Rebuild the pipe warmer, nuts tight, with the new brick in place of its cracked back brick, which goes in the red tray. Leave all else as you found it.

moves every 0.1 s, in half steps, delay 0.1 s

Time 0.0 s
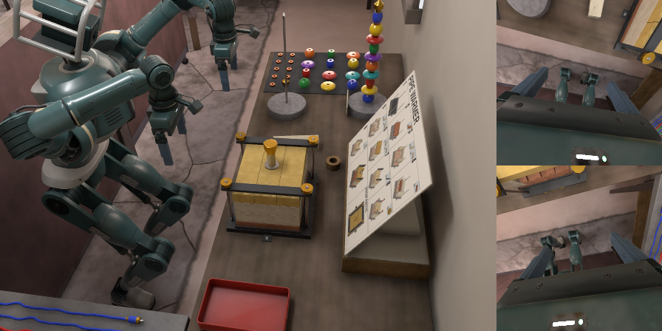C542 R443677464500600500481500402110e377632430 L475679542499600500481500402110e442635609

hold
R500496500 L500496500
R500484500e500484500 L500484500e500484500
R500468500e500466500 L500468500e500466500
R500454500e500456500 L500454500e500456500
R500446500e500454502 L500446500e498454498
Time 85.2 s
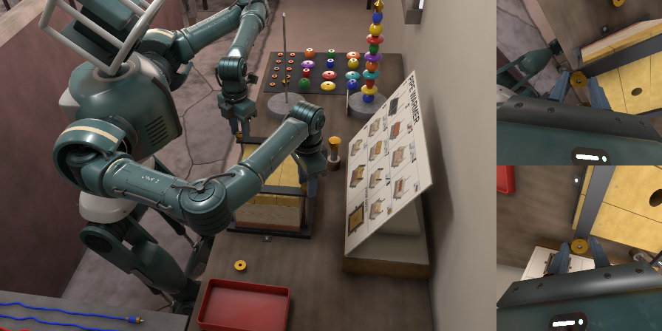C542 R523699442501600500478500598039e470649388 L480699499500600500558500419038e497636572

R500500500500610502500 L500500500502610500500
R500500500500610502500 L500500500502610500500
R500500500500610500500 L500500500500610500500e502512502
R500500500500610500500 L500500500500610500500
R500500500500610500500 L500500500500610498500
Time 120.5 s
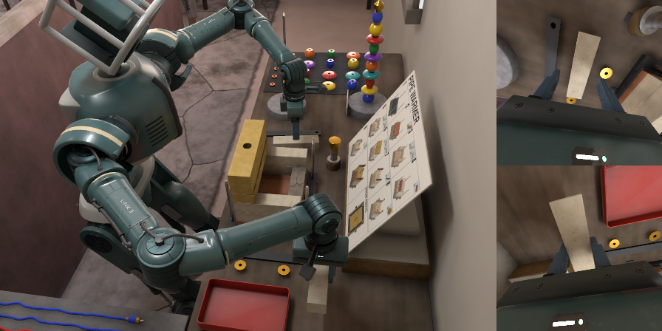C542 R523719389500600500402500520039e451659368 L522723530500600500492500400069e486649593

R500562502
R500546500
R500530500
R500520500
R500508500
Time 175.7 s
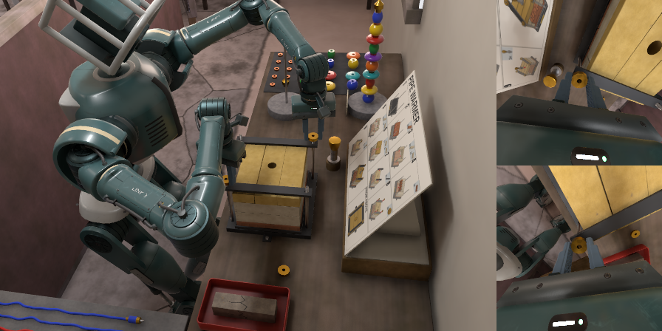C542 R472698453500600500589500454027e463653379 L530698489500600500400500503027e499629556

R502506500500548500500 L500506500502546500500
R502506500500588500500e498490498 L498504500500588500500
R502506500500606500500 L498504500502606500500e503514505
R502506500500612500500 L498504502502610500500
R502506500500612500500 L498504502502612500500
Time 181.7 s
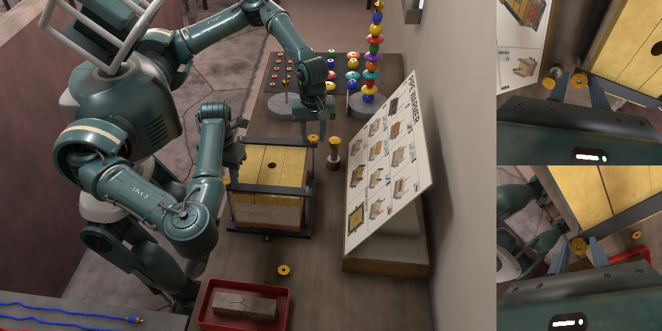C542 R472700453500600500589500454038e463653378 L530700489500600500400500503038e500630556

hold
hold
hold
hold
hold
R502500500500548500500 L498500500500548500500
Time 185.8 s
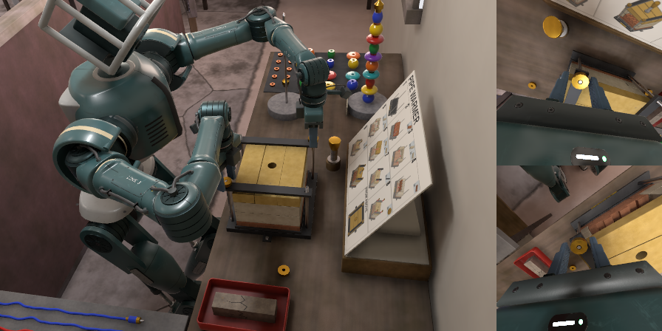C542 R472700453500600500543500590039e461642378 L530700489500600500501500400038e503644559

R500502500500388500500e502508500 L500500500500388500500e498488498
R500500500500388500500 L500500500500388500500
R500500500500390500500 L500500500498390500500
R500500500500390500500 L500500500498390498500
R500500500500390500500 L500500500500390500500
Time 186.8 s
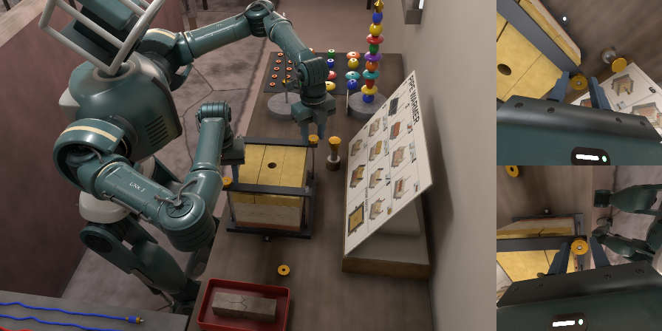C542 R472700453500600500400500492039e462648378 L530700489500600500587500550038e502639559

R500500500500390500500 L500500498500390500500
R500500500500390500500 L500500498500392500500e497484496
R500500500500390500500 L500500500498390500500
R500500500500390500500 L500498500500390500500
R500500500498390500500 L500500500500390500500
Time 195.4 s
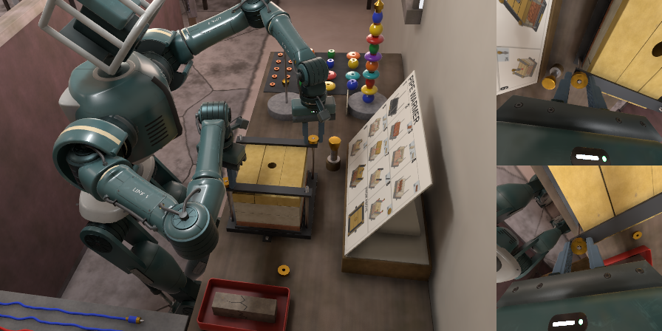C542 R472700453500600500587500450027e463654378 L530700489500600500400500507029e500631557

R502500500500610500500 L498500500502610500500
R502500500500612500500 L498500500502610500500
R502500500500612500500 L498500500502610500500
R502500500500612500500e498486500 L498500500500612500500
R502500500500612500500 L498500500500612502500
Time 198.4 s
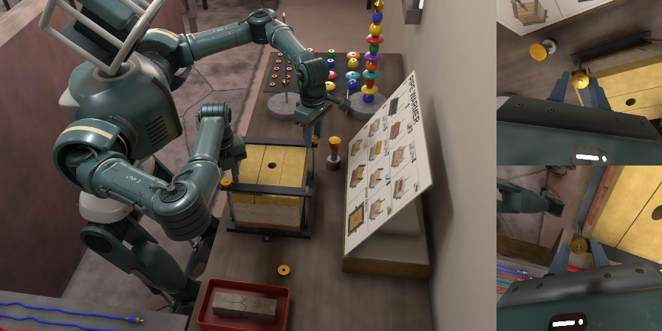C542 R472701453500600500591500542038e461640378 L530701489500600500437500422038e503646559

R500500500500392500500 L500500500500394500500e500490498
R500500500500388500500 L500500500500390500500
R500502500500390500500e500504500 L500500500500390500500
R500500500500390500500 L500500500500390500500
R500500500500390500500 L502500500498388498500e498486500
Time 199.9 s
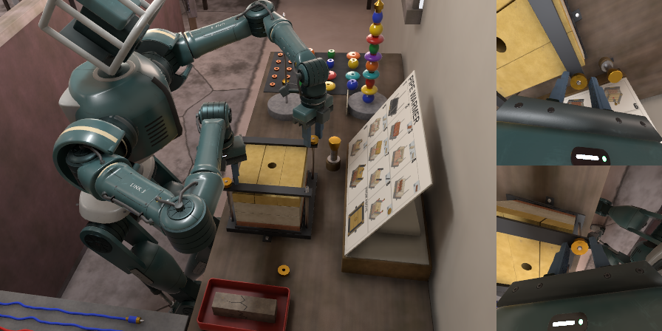C542 R472701453500600500407500462038e462649378 L530701489500600500567500574038e502639558

R500500500500390500500 L500500500500390500500
R498500500500390500500 L500500498500390500500
R500500500500396500500 L500500500500396500500
R500500500500436500500 L500498500500434500500
R500500500500478500500
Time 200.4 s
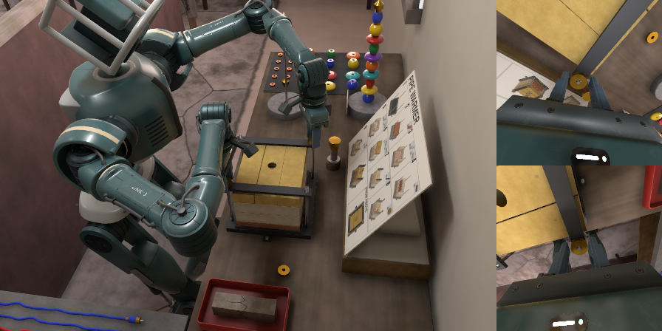C542 R472701453500600500480500402038e463651378 L530701489500600500475500597038e501636558

hold
R500500500500500500480 L500502500500500500480
hold
hold
hold
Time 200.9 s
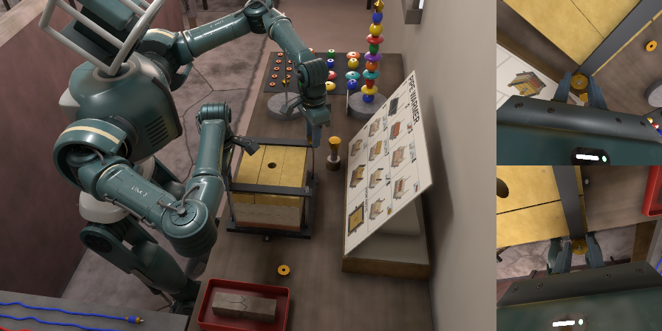C542 R472701453500600500484500401028e463652378 L530701488500600500471500596029e501636558

R500500500500508500500 L500500502500508500500
R500500500500546500500e498486500 L500500502500546500500
R500500500500588500500 L500500502500588500500e501506504
R500500500500608500500 L501500504500608500500
R500500500500610500500 L500500502502610500500
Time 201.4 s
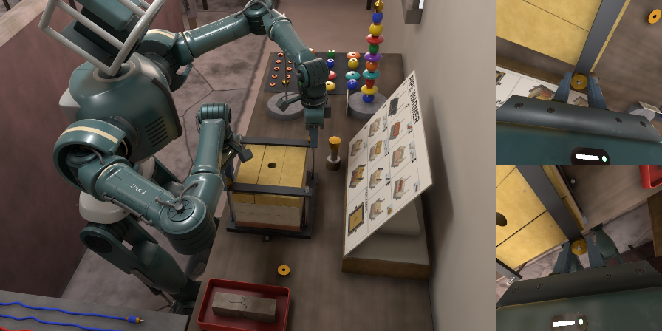C542 R472701453500600500443500418027e462649378 L530701488500600500516500599028e502637558

R500500500500610500500 L500500502502610500500
R500500500500612500500 L500500502502612500500
R500500500500612500500 L501500504502612500500
R502500502500610500500 L501500504502610500500
R502500502500610500500 L500500502502610498500e500504502
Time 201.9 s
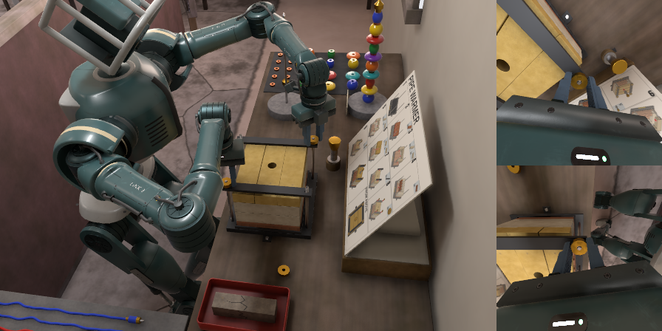C542 R472701453500600500400500508027e462648378 L530701488499600500593501536028e502641558

R502500502500610500500 L498500502502610498500
R502500502500610500500 L498500502502610500500
R502500502500612500500 L498500502502610500500
R502500502500612500500e498484498 L498500502502612500500
R502500500500612500500 L498500502502612500500
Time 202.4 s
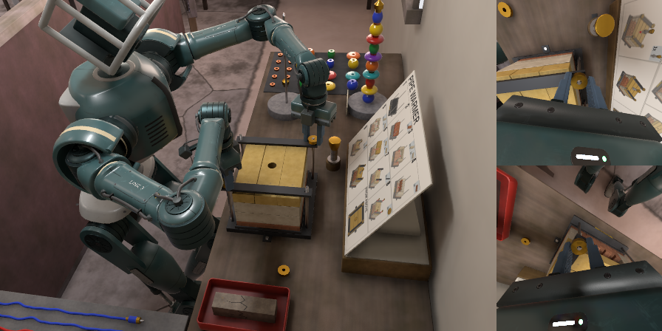C542 R472701453500600500457500590027e462646378 L530701488500600500578500438028e503643559

R502500500500610500500 L499500504500610500500
R502500500500612500500 L499500504502610500500e500504502
R502500500500612498500 L499500504502610500500
R502500500500612498500 L499500504502612500500
R502500500500610500500 L499500504502612500500
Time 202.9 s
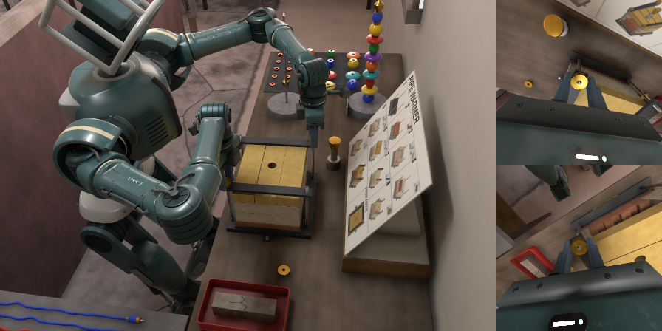C542 R472701453500600500557500583027e462642378 L530701488500600499485499401028e503645559

R502500500500602500500 L499500504502602500500
R502500500500566498500 L499500504502564500500
L499500504502524500500
hold
hold
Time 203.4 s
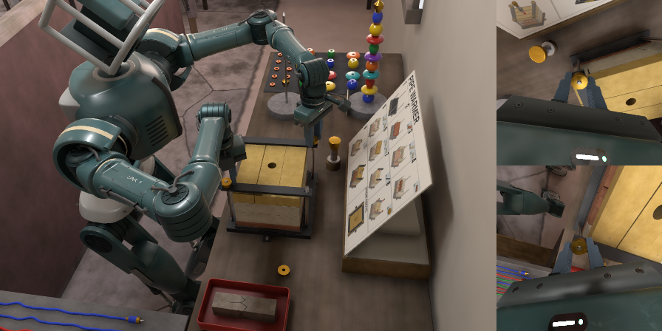C542 R472701453500600500593500536027e461641379 L530701488500600499431499427028e503647559

L500500500500500500500
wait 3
R502500500500500500513 L500500500500500500511
hold
hold
R500500500500500498500
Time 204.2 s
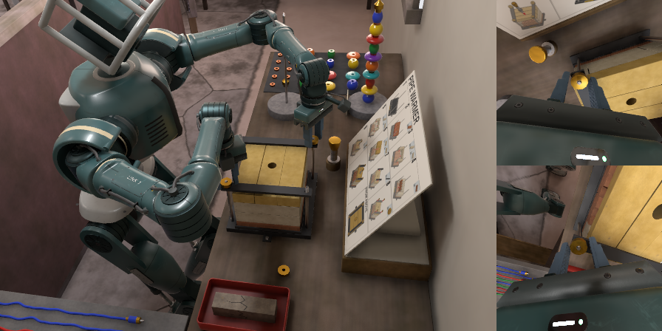C542 R472701453500600500593500536040e461641378 L530701488500600499431499427039e503647559

R500498500 L500498500
R500484498500498500500 L499484504502498500500
R501468496500496500500 L495468507
R508464488500488500500 L489464515502496500500
R516470478500476500503 L480470524500494500503
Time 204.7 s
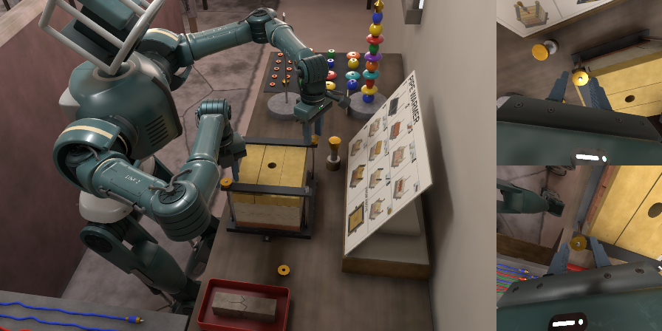C542 R472697452501600500593500537040e461639378 L530697489500600500432500427039e503645560

R529480461500456500500 L467480539500490500500
R542492445500436500503 L454492556500488500500
R551498432500422500500 L445498568500484500500
R558500423500412500500 L440500576500482502504
R559500421500408500500e466514472 L437500580500482502500
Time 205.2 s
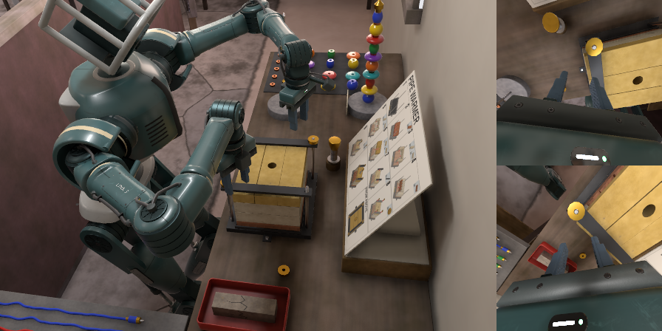C542 R481693440500600500565499576044e453642370 L520693502501600500440500420042e498643574

R559500421498408498504 L435502581500482502500
R558504423500406498500 L434506579500480502500
R555514428500404498500 L438512576500480502503e436506576
R548530437500406498500 L446526566502480500500
R537544452500408498500 L458542554502480500500
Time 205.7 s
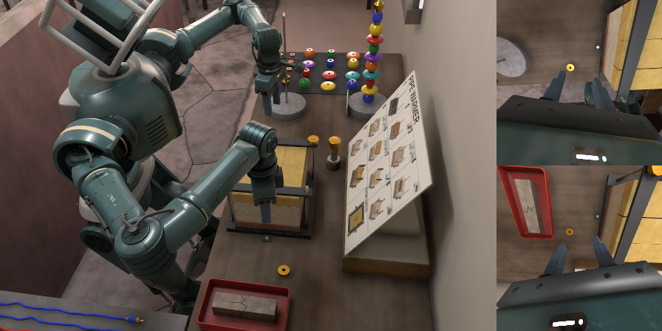C542 R497694419500600501484499599048e446647364 L503694523500600499455500411049e483645596

R526564466500410498500 L471564539500482502500
R518580478498412498500 L482580524500482502500
R510590490498416498500e500530500 L490590512500482502500e491518506
R504592497500422500500e502528502 L497594505500484500500e502526502
R500578500500436500500 L500580502500486498500
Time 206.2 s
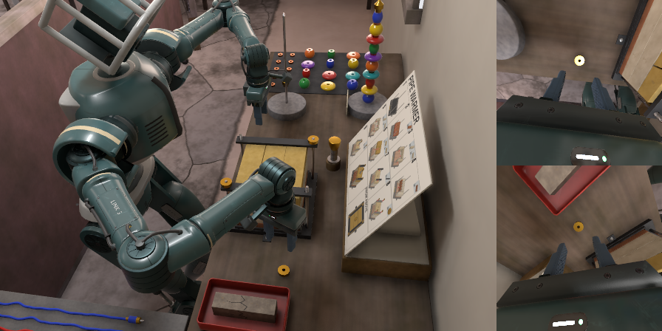C542 R504713410500600500416500554048e445655363 L495712532500600500472500404049e474651604

R500558500500454498500 L500560500500490500500
R500532500500474498500 L500532500
R500512500 L500510500500498500500
hold
L500500500
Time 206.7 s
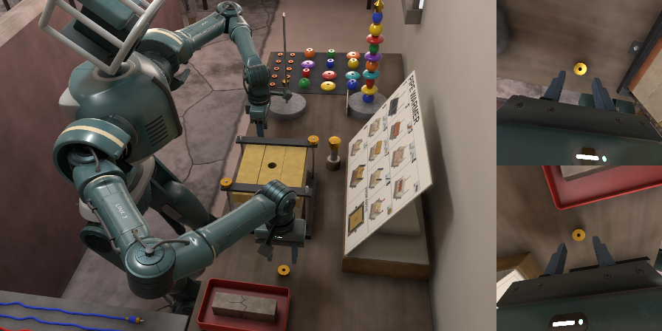C542 R504726410501600500402501520048e445660364 L495726532500600500479500402049e475657604

R500500500500500500497 L500502500500500500496
R502514500 L502516500
R502534500 L502534498
R502548502 L502546498
R502550502 L500550498
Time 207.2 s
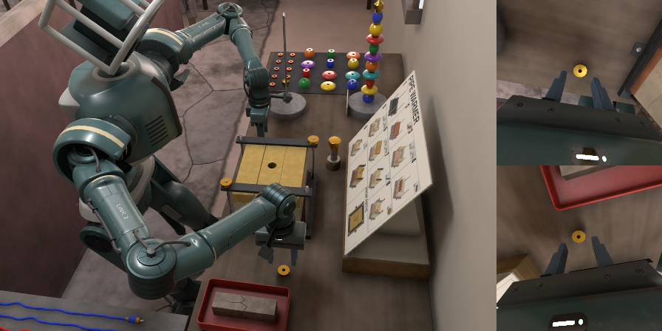C542 R504730410501600500402501520045e446662364 L495729532500600500480500402045e476658603

R502542500 L500542500
R500532498 L500530500
R500518500 L500516500
L500506500
hold
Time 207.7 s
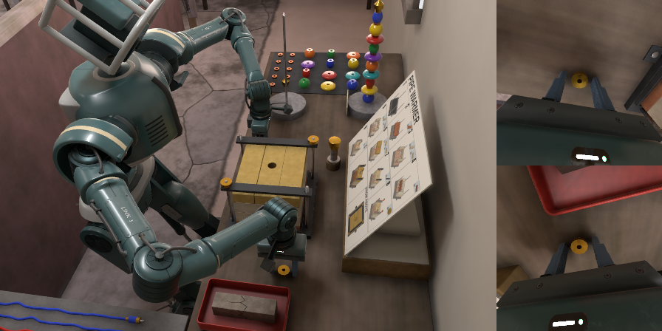C542 R504740410500600500402501520045e446666365 L495739532500600500480500402045e477662601

R500500500500500500473 L500500500500500500472
hold
hold
hold
hold
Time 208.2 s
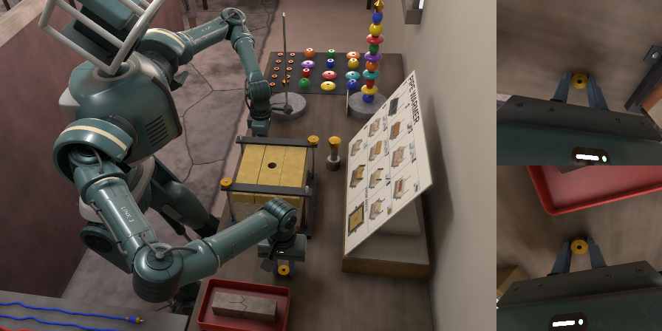C542 R504740410501600499402501520028e446666365 L495739532500600500480500402027e477662601

hold
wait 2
R500486500 L500478500
R500470500 L500452500500496500500
R500456500500498500500 L500428500500478500500
R500448500500492500500 L500412498500458500500
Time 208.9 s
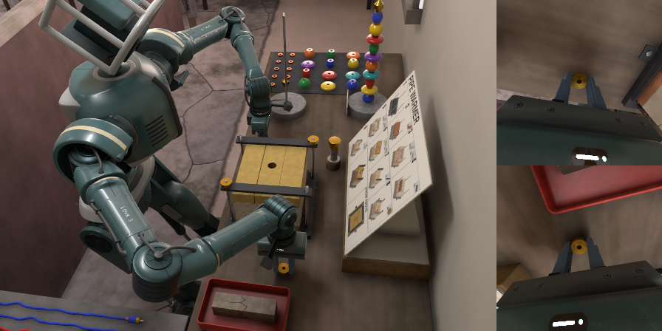C542 R504736410501600500402501520027e446665365 L495734532500600500481500402027e476660602

R500436500500486502500 L500398498500444500500
R498426500500480502500e500484498 L500392500500438500500e493460506
R498422500500476500500e497462495 L500396500498434500500
R500420500500476500500 L498402498498428500500
R500420500500478500500 L498420498498414500500
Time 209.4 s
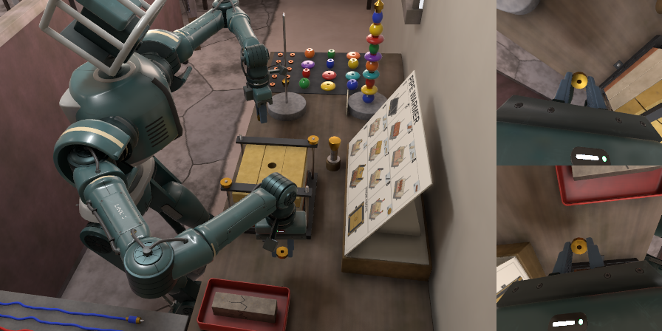C542 R504719410500600500400500505027e445658364 L495707532500600500532500405027e474651604

R500422500500474500500 L500438498500402502500
R500424500500462500500 L499450496500396502500
R500426500500448500500 L498456492498396500500e505474493
R500432502500440500500 L493466487498396500500
R501442506500438500500 L489474478498396500500
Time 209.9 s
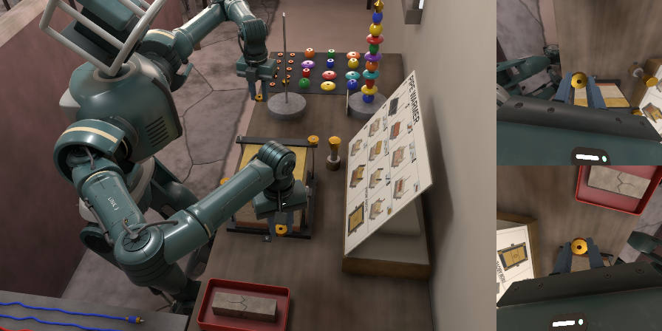C542 R504697410501600500404501472027e445649364 L495690531500600500594500467027e475645603

R509458514500440500500 L485482468500394500500
R513470524500442500500 L482490461500394500500e525472472
R519482533498440500500 L481496457498396500500
R525490544500438500500 L478500453498396500500
R534498554500434500500 L478500453498394500500
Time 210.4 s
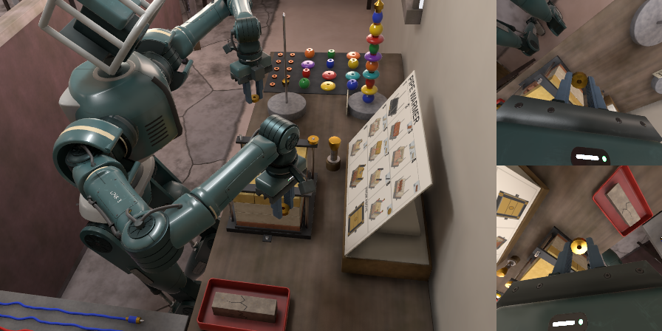C542 R507686415500600500435500424027e450645368 L491686522500600500580500560027e480638597

R537500560500428500500 L478500451498394500500e526468458
R536500564500426498500 L478500451498394500500e523464454
R536500564500426498500 L478500453498394500500e521466453
R535500560500428500500 L478498453498394500500e517464454
R532500557500434500500 L478498453498396500500e515462452
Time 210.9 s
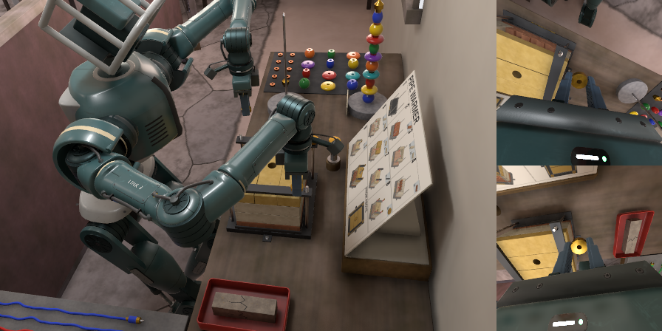C542 R516686432500600500496500400027e463645380 L485686509500600500492500600027e488630585

R526500546502446498500 L479498455498402500500e512464451
R519498531502462498500 L482500461498414502500e508468458
R509500516500480500500 L489500478498448502500
R503500505 L496500493498482500500
hold
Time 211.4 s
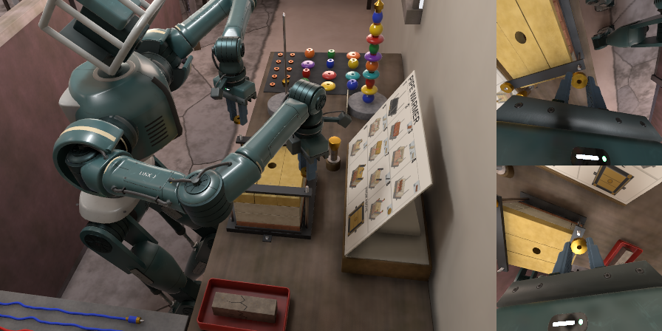C542 R522686442500600500539500408027e470645390 L480686499500600500424499564027e490621573

L500498500500500500500
R500502498 L500502500
R500514500500498500500 L500514500500496500500
R500528500500496500500 L500528502500494500500
R500536500500496500500 L500536502500494500500
